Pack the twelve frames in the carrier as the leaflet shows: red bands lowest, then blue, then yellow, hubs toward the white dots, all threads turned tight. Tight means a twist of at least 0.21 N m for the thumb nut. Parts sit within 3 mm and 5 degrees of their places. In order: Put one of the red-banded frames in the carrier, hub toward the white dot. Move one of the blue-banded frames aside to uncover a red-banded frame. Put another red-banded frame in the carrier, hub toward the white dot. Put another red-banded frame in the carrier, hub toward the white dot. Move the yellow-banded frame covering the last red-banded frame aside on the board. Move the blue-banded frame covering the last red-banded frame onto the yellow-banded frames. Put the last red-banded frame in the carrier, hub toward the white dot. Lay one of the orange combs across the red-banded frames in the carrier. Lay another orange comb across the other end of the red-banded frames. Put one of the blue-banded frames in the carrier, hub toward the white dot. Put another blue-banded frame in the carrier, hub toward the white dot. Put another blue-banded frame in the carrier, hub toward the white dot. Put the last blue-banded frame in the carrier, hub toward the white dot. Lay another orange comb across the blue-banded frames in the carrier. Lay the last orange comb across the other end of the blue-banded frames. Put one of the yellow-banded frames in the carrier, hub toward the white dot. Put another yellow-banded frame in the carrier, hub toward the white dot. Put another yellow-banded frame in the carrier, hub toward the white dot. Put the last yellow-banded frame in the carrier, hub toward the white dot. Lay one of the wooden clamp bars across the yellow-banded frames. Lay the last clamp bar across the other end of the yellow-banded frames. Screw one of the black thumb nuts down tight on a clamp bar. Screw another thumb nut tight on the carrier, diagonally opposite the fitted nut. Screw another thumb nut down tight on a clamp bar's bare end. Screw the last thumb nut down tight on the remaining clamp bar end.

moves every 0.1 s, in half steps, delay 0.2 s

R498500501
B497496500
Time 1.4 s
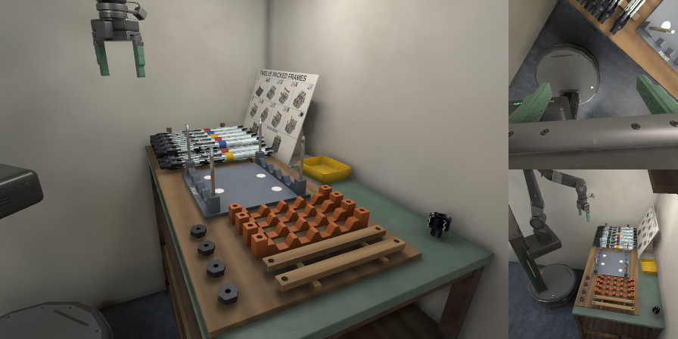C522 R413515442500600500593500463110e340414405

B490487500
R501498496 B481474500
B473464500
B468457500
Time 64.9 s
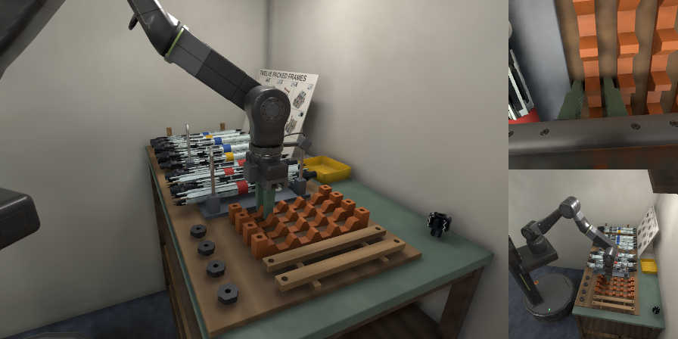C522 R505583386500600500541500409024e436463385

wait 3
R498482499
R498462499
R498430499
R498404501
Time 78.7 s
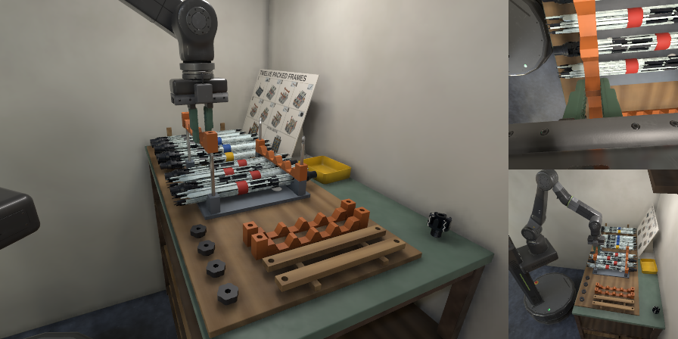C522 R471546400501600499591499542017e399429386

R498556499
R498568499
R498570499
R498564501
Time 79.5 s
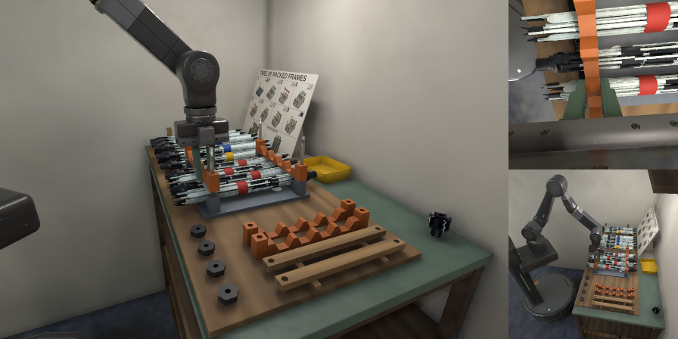C522 R471570400501600499591500542017e412439392

hold
R498500499
hold
hold
R498500501500500500511
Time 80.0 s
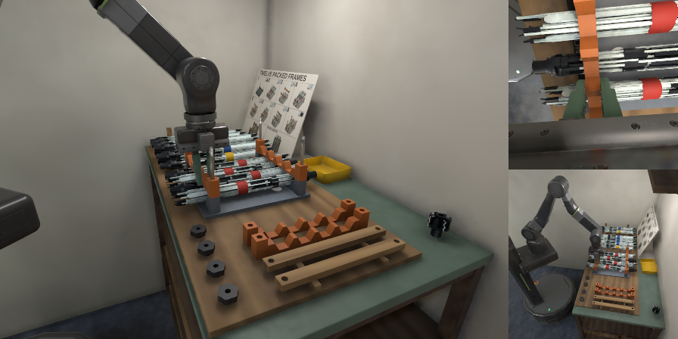C522 R471571400501600500591500542017e413440392

hold
hold
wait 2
R498498499
hold
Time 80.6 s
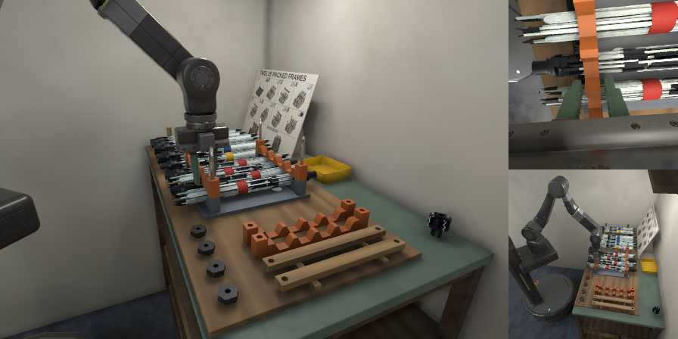C522 R471571400501600500591499542028e413440392

hold
R498482499
R498464499
R498452501
R499452502500498500509
R498468515500490500500
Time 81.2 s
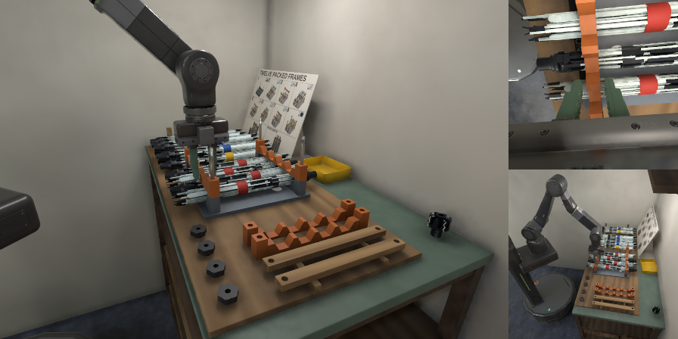C522 R471565400501600500591499542028e409437391

R498486532500480500500
R498496563500460500500
R496500594500440500500
R496500617500424500500
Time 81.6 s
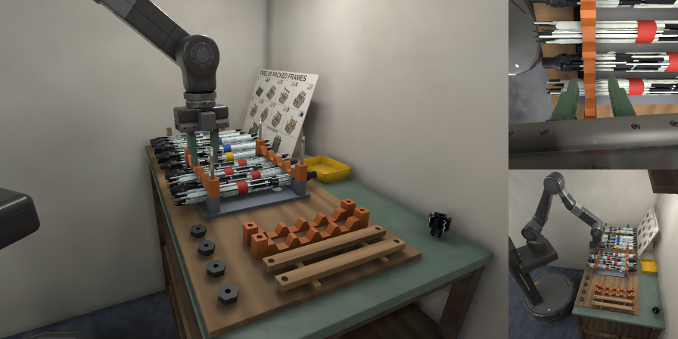C522 R471561407501600500582499557037e407436393

R496498627500416500500
R495498630500414500500
R495498630502414499500
R495498630502416501500
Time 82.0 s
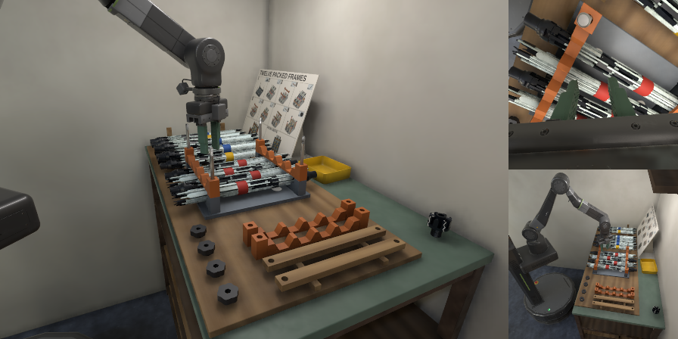C522 R470561435501600499535500594037e405441407

R496498625501418502500
R495500609500428500500
R495500584502444499500
R497504550502466499500
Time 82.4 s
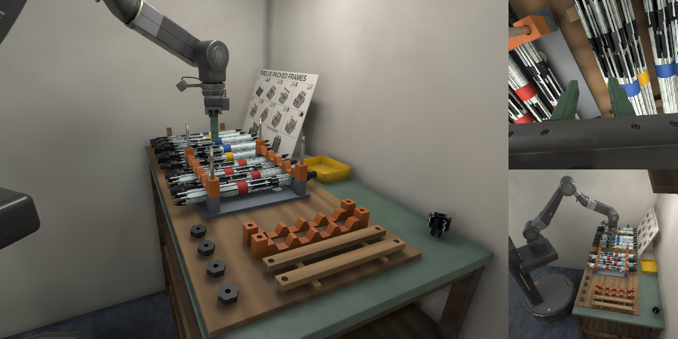C522 R470561462500600499475501597037e405450420

R498512523502484499500
R498516509502494499500
R499514502
R498508499
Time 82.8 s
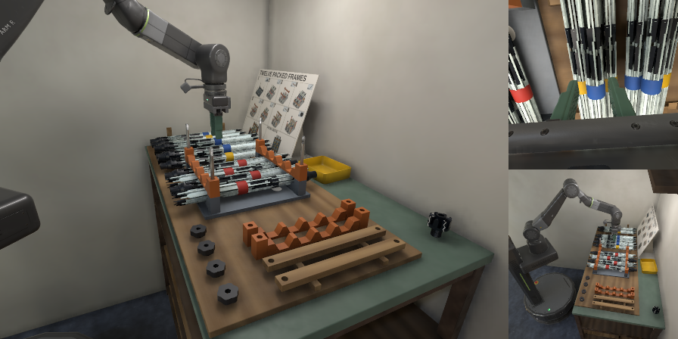C522 R469563469500600500459500591037e405454425

hold
hold
hold
R499508498
R499520498
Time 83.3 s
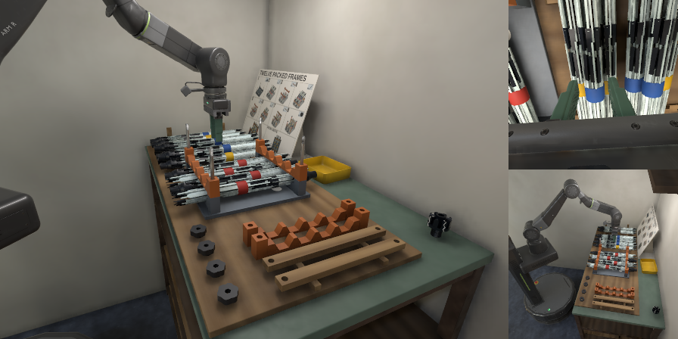C522 R469565469500600500459500591037e406454425

R498528499
R498532499
R498528499
R498522499
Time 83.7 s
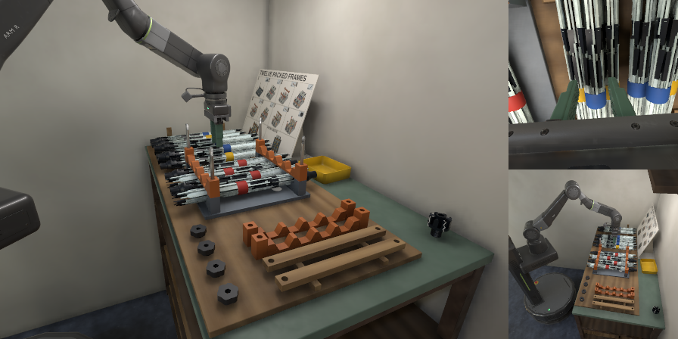C522 R470571469500600500459500591037e407457427

R498514499
R498506501
hold
hold
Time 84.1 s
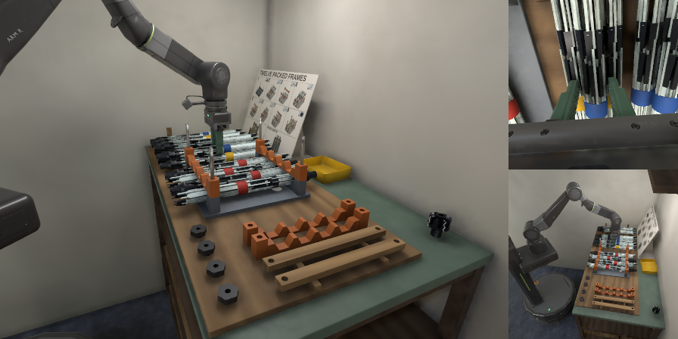C522 R470575469500600500459500591037e408459428

R498498499500500500463
hold
hold
hold
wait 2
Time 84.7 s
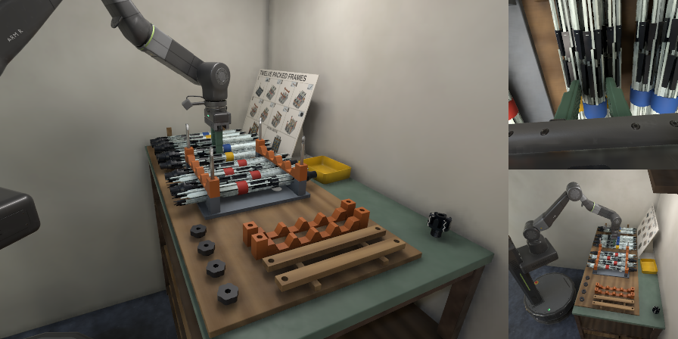C522 R469575469500600500459500591031e408459428

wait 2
R498482499
R498460499
R498428499
R498404499
R501390496500506500500
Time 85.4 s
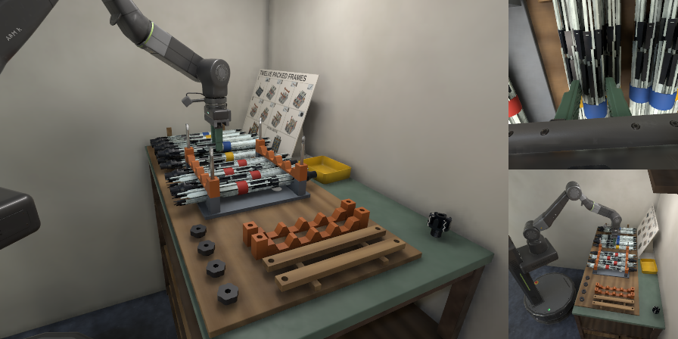C522 R469569469500600500459500591031e406455425

R503388489500516500500
R510396475500536500500
R516408459500556500500
R521438447500574500500
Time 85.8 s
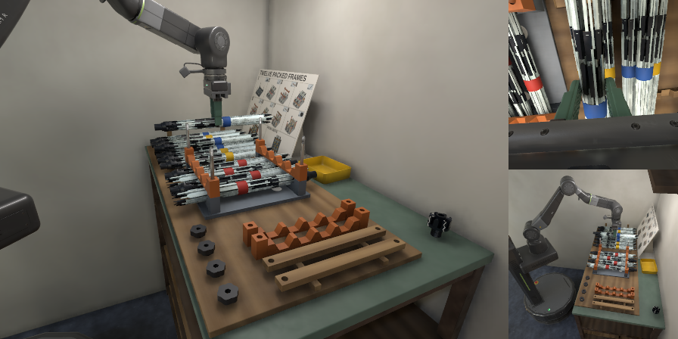C522 R470546467500600501468500595031e401445418

R526468440500584500500
R526488435498590501500
R526496435498592501500
R526498435500592500500
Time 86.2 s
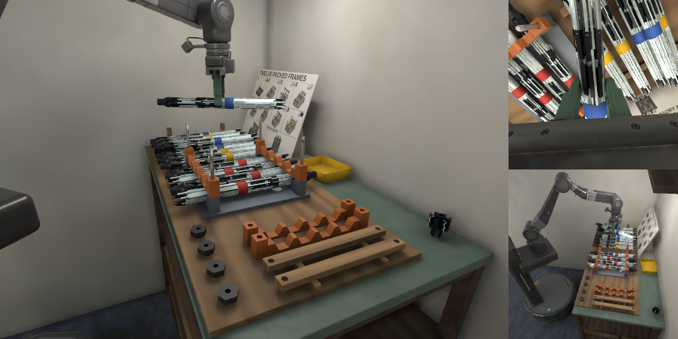C522 R476535455500600501525499597031e402441410

R526498435500590500500
R526498435500590500500
R527498437500592500500
R527496437500592500500
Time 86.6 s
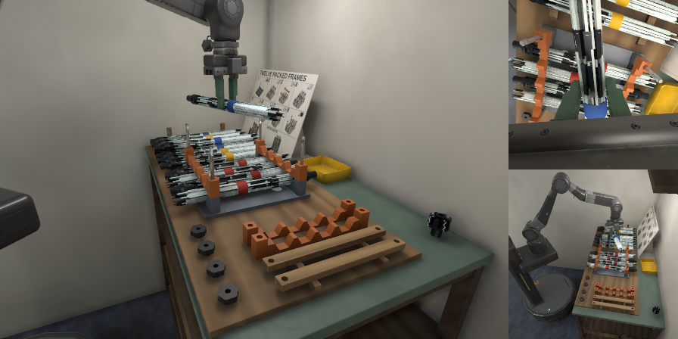C522 R482535441500600500581500558031e405439404

R526496435500590500500
R526498435498590499500
R527502437498592499500
R527516437500592500500
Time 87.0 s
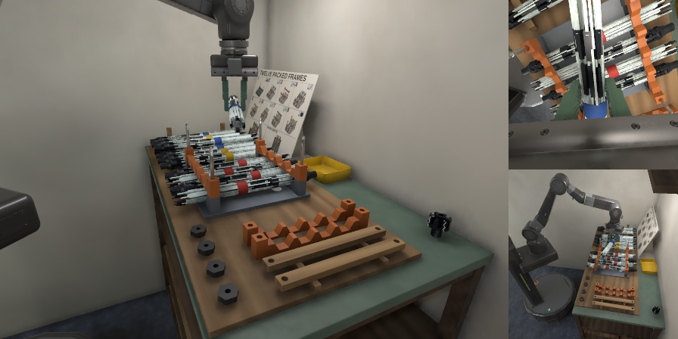C522 R488535427500600500600500492031e408439398

R526532435500590500500
R526556440500584500500
R522576449500574500500
R515582461500554500500
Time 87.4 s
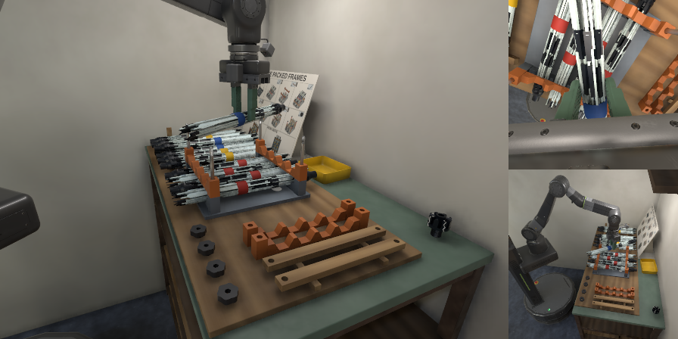C522 R495540414500600500572500430031e415442393

R508574475499534498500
R503552487499518498500
R498530494
R498510499
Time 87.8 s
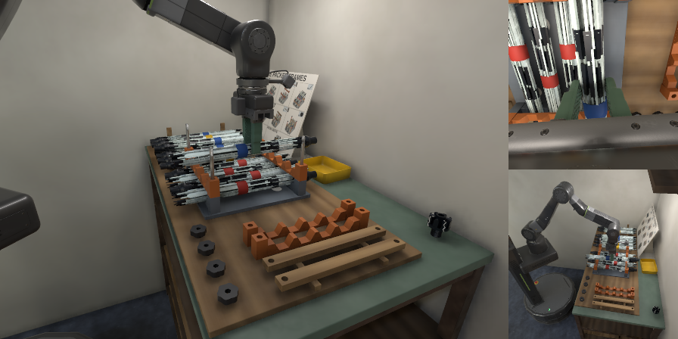C522 R498557406500600500542500409031e422448393

hold
hold
R498510501
R498520501
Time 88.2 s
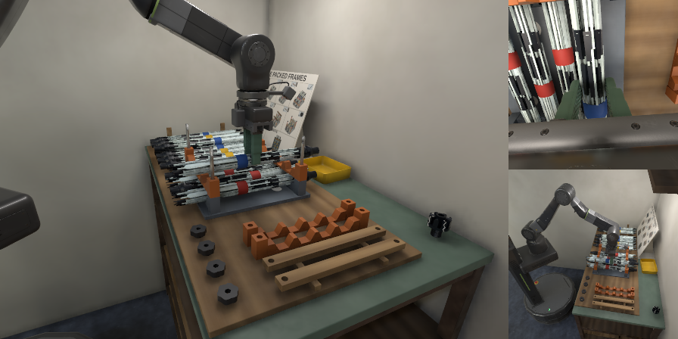C522 R498560406500600500541500409031e422449393

R498526499
R498526499
R498518499
R498508499
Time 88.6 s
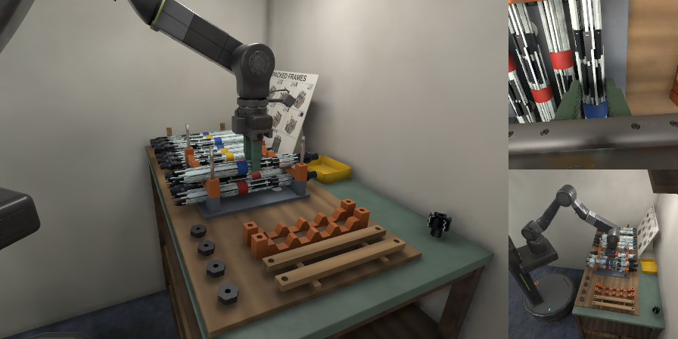C522 R498566406500600500541500409031e424452394

R498502499
hold
hold
R498498501500500500510
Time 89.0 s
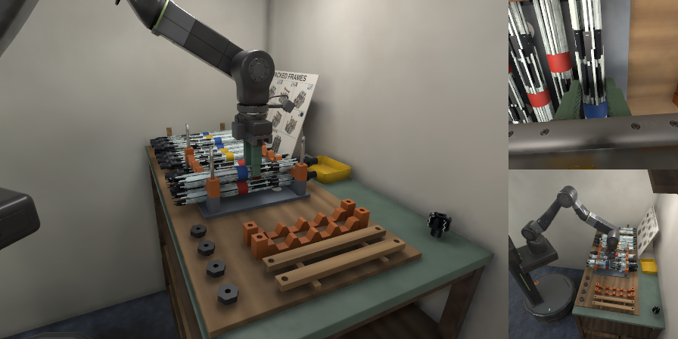C522 R498567406500600500541500409031e425452394

R498498501500500500506
hold
hold
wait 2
R498482499
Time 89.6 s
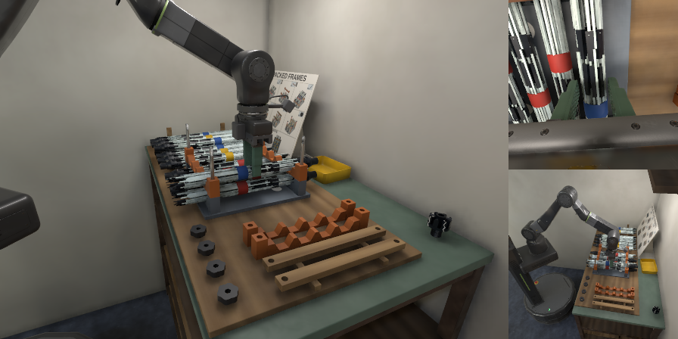C522 R498567406500600500541500409037e425453395

R498464499
R496452499
R495452503
R489468520
R481488538
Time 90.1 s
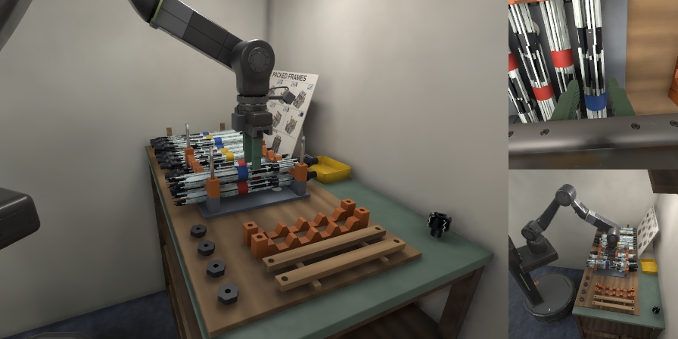C522 R498560406500600500541500409037e422448393

R466498569
R455498595
R446498609
R444498616
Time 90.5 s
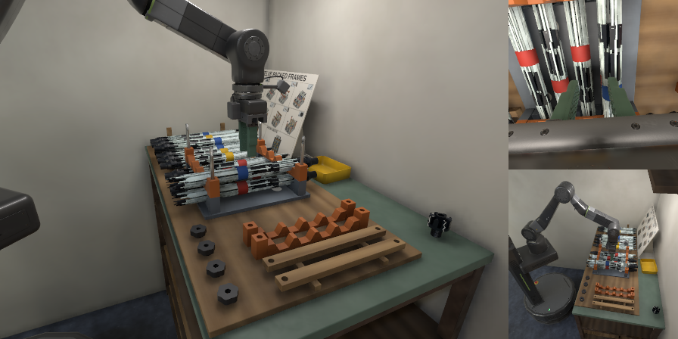C522 R493557418500600500541500409037e417447400

R442498619
R442500619
R442498619
R442498619
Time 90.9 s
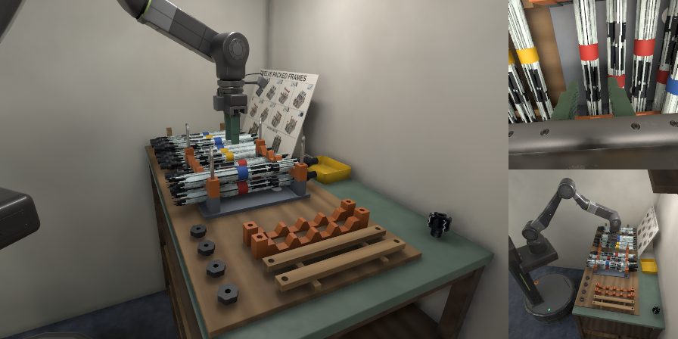C522 R481557444500600499541499409037e410448413

R442498619
R444498616
R448498609
R453502597
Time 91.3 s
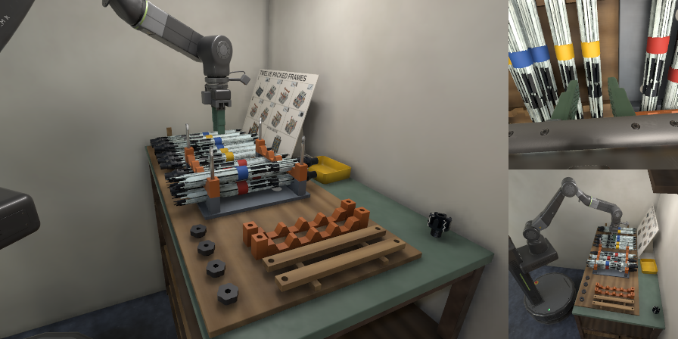C522 R469557470500600499541499409037e403452425

R465516571
R476530543
R489532520
R495526505
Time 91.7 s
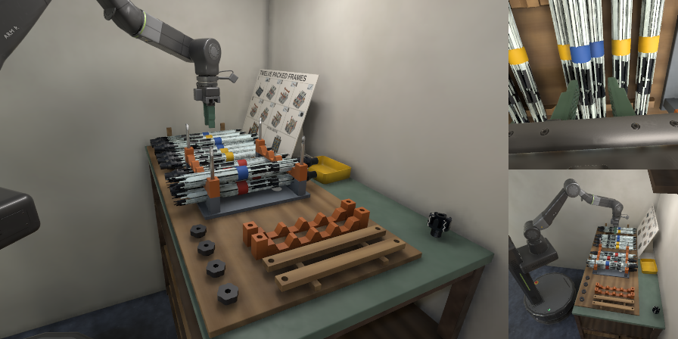C522 R460560489500600499541499409037e399459434

R498514499
hold
hold
hold
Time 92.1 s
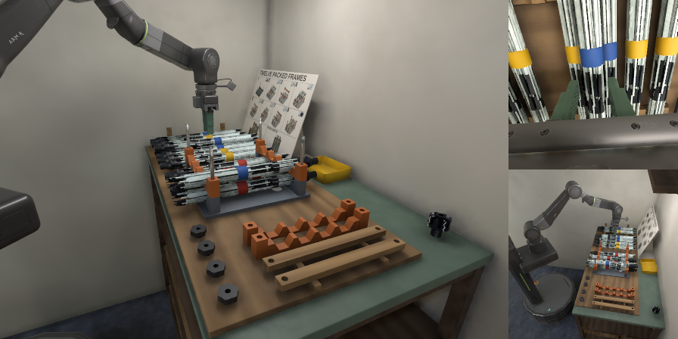C522 R460565490500600500541500409037e400460436

R498508499
R498518499
R498528499
R500532500
R499530498
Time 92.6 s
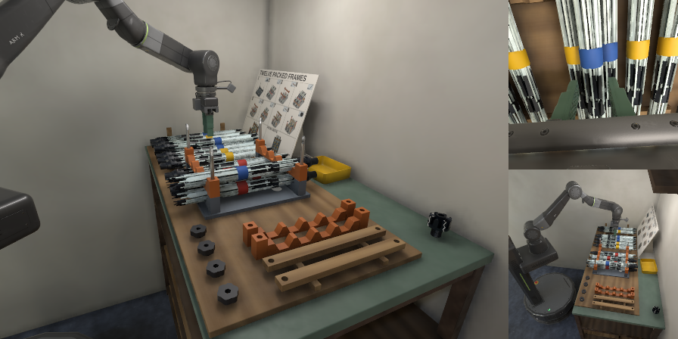C522 R459568490500600500541500409037e401462437

R498524499
R498512499
R498504499
R498500499
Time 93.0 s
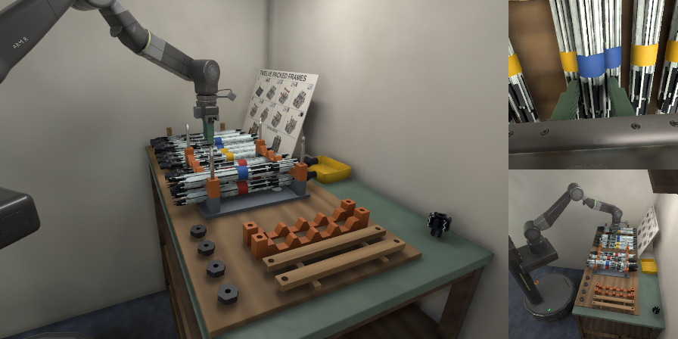C522 R459574490500600500541500409037e402465438

R498500499500500500463
hold
hold
hold
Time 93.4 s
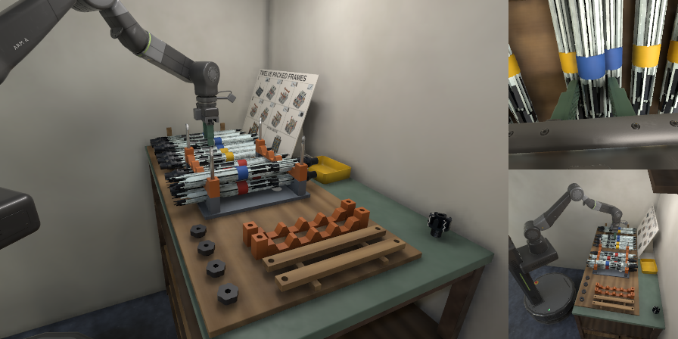C522 R459575490500600500541500409037e402465438

hold
hold
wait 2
R498482499
R499460498
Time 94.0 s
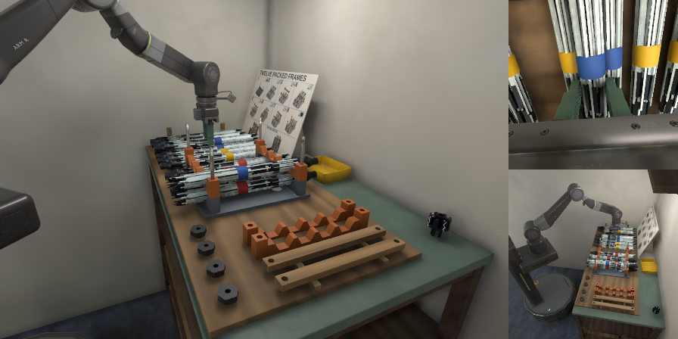C522 R459575490500600500541500409031e402465438

R499428498
R502404491
R511390472
R522390449
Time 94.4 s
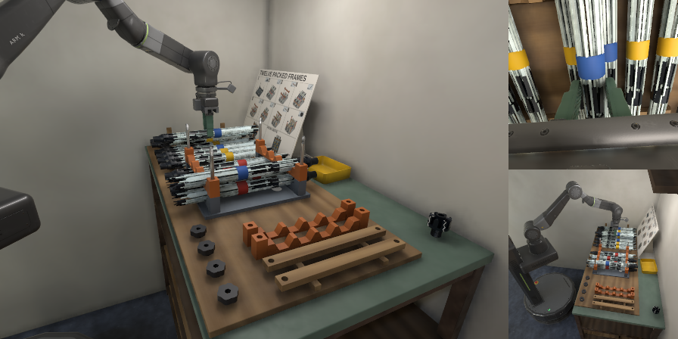C522 R460561490500600500541500409031e399458434

R534404419
R545426395
R552456383
R553482381
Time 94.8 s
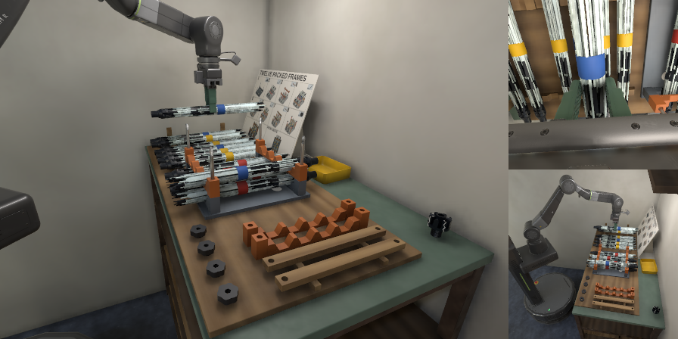C522 R467540473500600500541500409031e399446421

R553494381
R553496379
R551500379
R552508381
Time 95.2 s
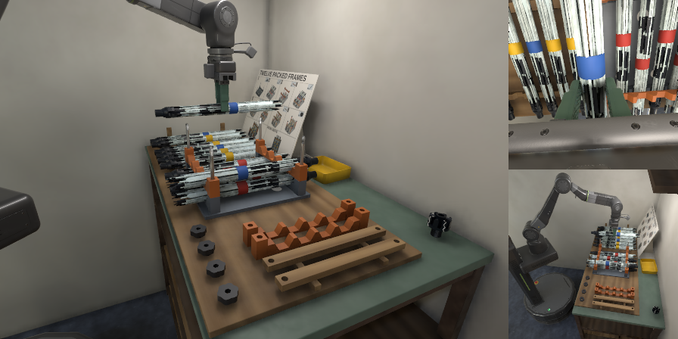C522 R479538447500600500541500409031e404441408

R549528388
R542552400
R531574428
R517582454
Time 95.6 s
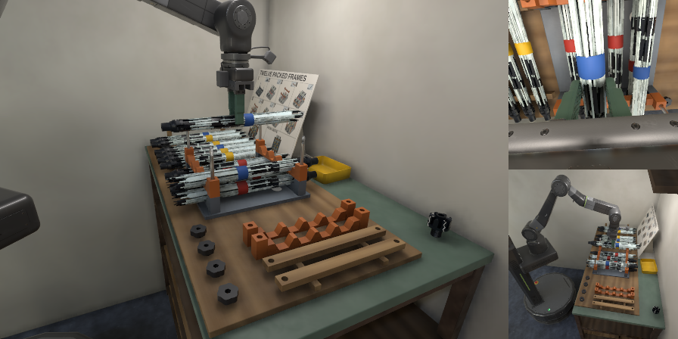C522 R490545423500600500541500409031e412442399

R507566478
R500540494
R498518499
hold
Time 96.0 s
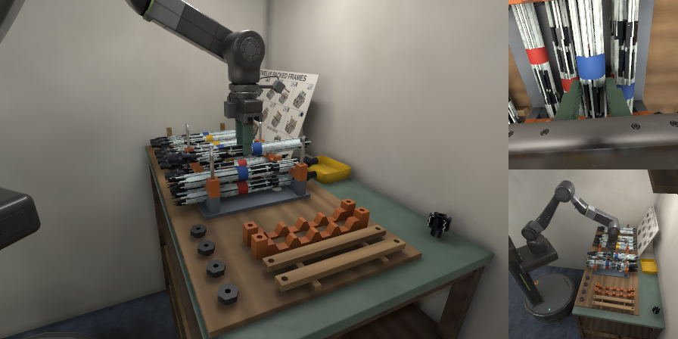C522 R493559417500600500541500409031e419448398

hold
hold
R498508501
R496518501
R496526501
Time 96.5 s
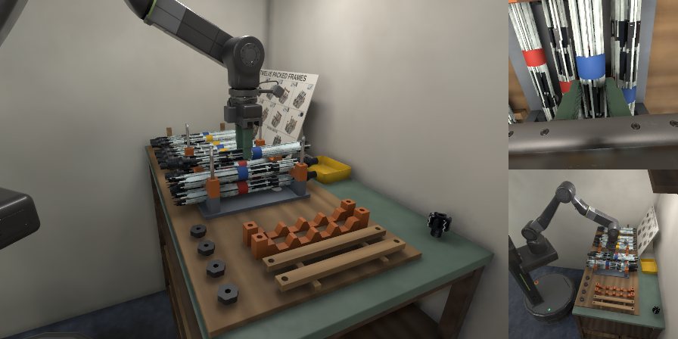C522 R493561417500600500541500409031e419449399

R498526499
R498518499
R498508499
hold
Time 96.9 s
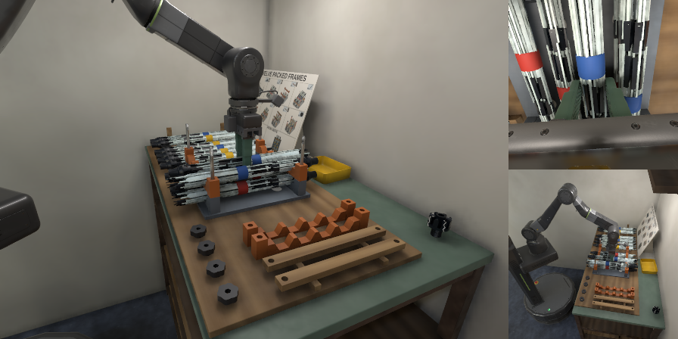C522 R493567417500600500541500409031e421451400

hold
hold
R498498499500500500510
R498498499500500500506
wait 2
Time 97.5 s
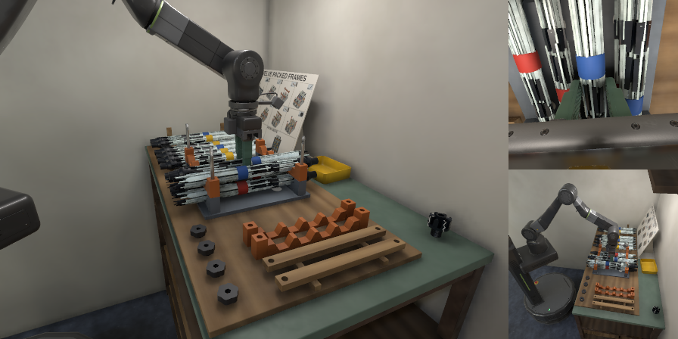C522 R493567417500600500541500409033e421451400

hold
hold
hold
hold
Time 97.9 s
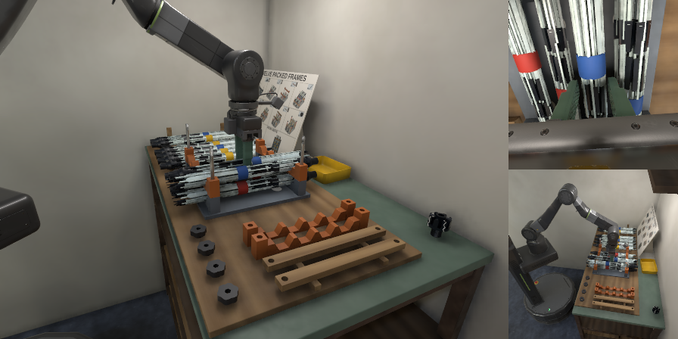C522 R493567417500600500541500409037e421451400

R498482501
R498464501
R498452501
R496454501500498500500
R493470512500482500500
R486488526500462500500
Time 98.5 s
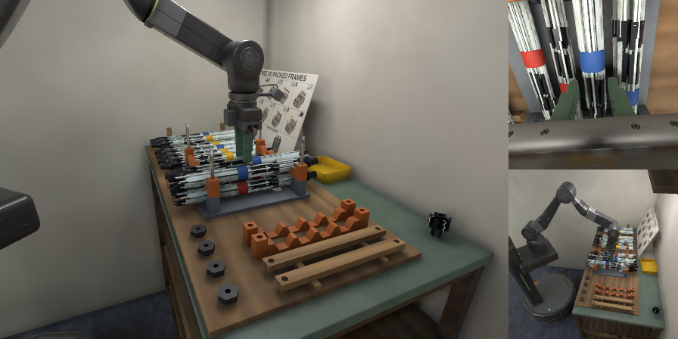C522 R493560417500600500541500409037e418447398

R475498548500438500500
R467498564500416500500
R462498576500400500500
R461498580502392499500
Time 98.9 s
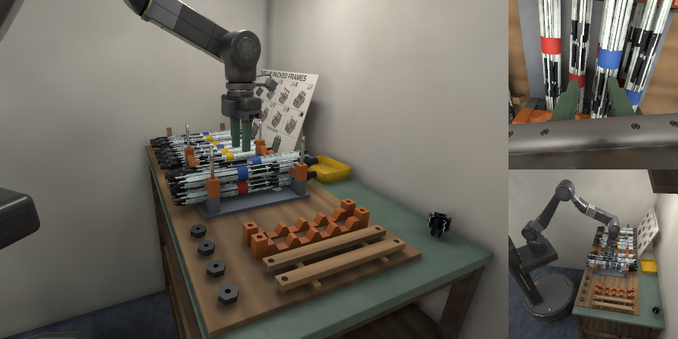C522 R489557425500600500571500430037e415447403

R461498580502390499500
R461498580500390500500
R460498583500390500500
R460498583500388500500
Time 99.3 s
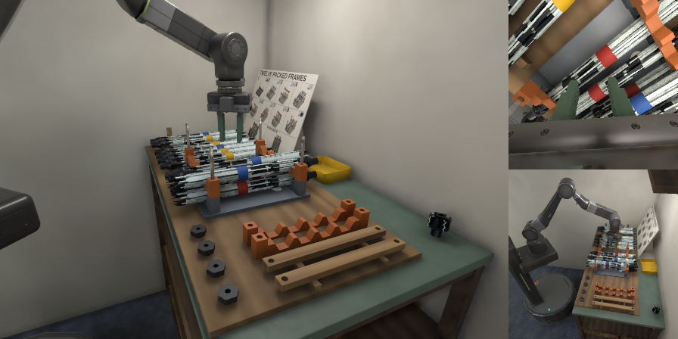C522 R481557442500600500600500503037e410447411

R459498581502388499500
R461498580502390499500
R461498580500390500500
R461500580500392500500
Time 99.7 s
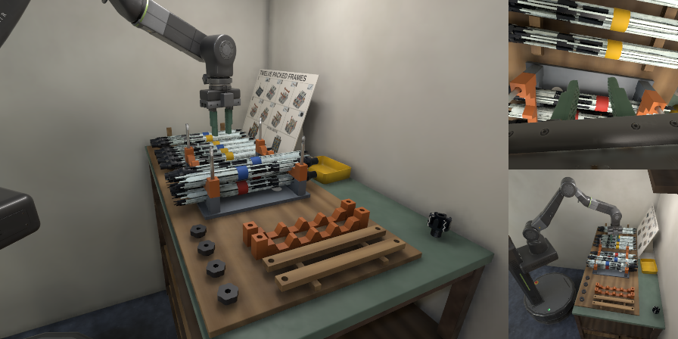C522 R473557461500600500564500577037e405450420

R463508578502396499500
R467518571502406499500
R474538552500428500500
R482554534500452500500
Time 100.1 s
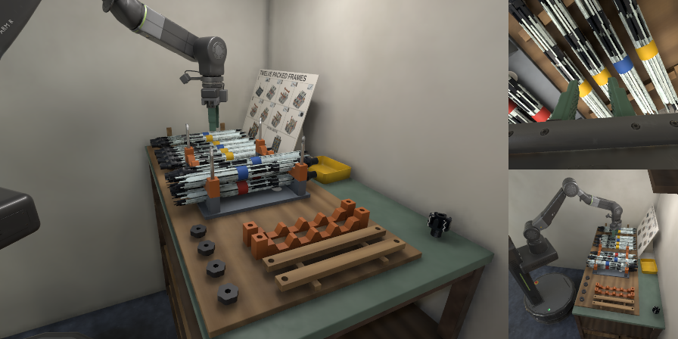C522 R465559478500600500489500599037e402455429

R490548517502476499500
R495532505502492499500
R498514499
hold
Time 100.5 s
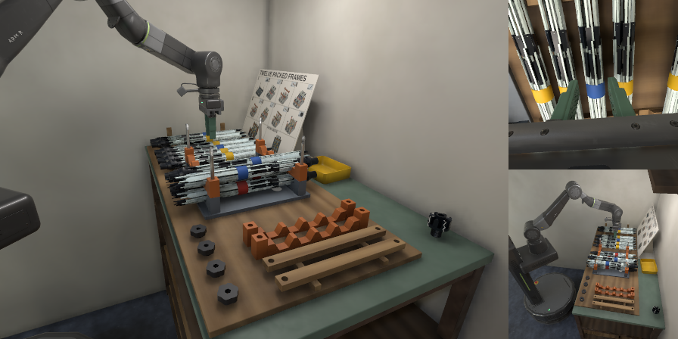C522 R462569485500600500459500591037e402461434

hold
R498508499
R497520497
R499530498
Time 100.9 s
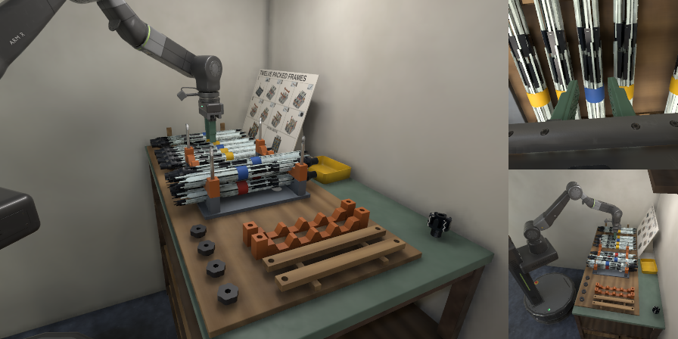C522 R462570485500600500459500591037e403461435

R500534500
R498532499
R498524499
R498514499
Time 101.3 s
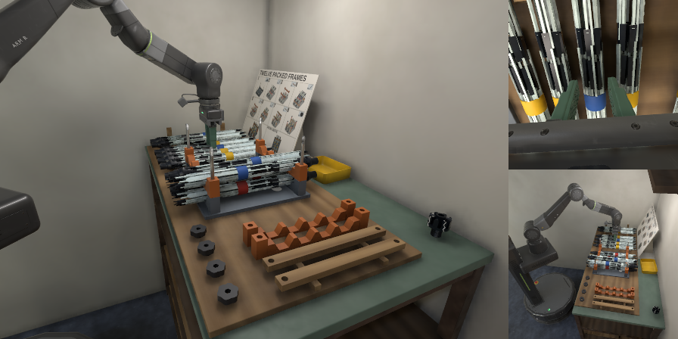C522 R462577485500600500459500591037e404465436

R498506499
hold
R500500500500500500463
hold
